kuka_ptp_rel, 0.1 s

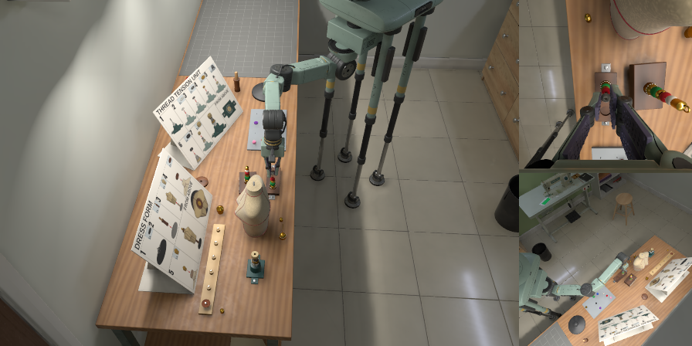R joints 10 103 -83 57 -83 99 4, 846 227 111, 5 5 -100, 71 -71 0, 14. Torso joints 568. Base. Camera 1595 1052 1360, -42 -51 -75, -76 66 -2

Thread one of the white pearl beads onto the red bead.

PTP_REL {A1 0.01, A2 -0.04, A3 -0.02, A4 0.14, A5 -0.01, A6 -0.05, A7 0.12}
GRIP(9.9)
